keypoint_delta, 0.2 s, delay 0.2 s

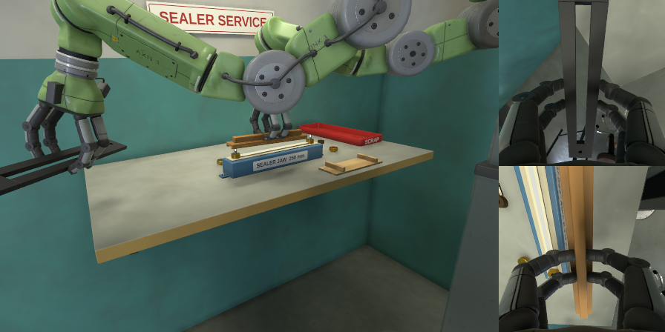R 48 180 764, -6 100 2, 50 5 -86, 9, tips 19 -14 130, 18 12 130, -18 12 130, -18 -13 130. L -331 136 489, -34 94 -1, 93 33 -15, 46, tips 19 30 146, 18 -31 146, -18 -31 146, -18 30 146. Base. Camera 288, -1 32 95, 100 4 0

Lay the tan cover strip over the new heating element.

R518507593515502489506500505t500506496i500489494m500488494r500513493 L500500500486494503514504498t500477493i500534487m500534488r500467489 B500500500
